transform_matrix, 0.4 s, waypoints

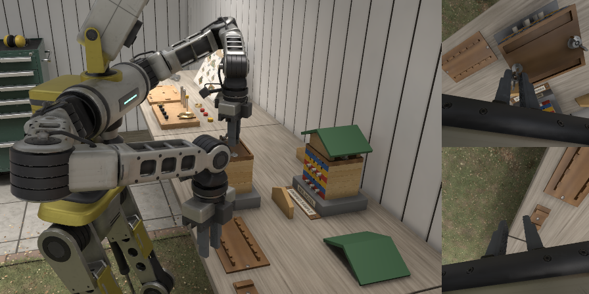R 390 -269 132, 0 0 -100, 41 91 0, 26. L 364 105 209, 0 0 -100, 21 98 0, 14. Base. Camera 559 -944 666, -20 89 -41, 97 22 1
right matrix: -0.912 0.409 0.002 0.390 0.409 0.912 -0.002 -0.269 -0.003 -0.001 -1.000 0.132; gripper: 0.026
left matrix: -0.977 0.214 0.000 0.364 0.214 0.977 0.001 0.105 0.001 0.000 -1.000 0.209; gripper: 0.014
base: 0.000 0.000 0.000

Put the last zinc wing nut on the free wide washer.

right matrix: -0.913 0.408 0.002 0.390 0.408 0.913 -0.001 -0.270 -0.002 0.000 -1.000 0.132
left matrix: -0.977 0.215 0.001 0.365 0.215 0.977 0.001 0.109 -0.001 0.001 -1.000 0.189; gripper: 0.009
